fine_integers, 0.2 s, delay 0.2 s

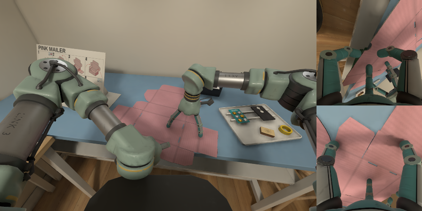R 509 -129 13, 0 0 -100, -93 36 0, 142, tips 0 -82 146, 72 41 146, -71 42 147. L 376 23 9, 53 -11 -84, 62 73 30, 41, tips 0 28 133, 25 -14 132, -25 -15 133. Base. Head 0 41. Camera 106 0 478, 75 0 -66, 0 -100 0
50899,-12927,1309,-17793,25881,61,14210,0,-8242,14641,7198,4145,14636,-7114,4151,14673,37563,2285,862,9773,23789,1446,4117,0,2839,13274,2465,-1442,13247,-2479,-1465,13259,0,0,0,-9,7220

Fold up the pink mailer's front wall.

50860,-12991,-2,-17823,25919,6,13428,0,-8180,14669,6716,3858,14829,-7100,3767,14762,39266,1716,75,9736,23824,1409,4137,0,2810,13271,2491,-1450,13258,-2505,-1474,13271,2,2,2,-8,7219
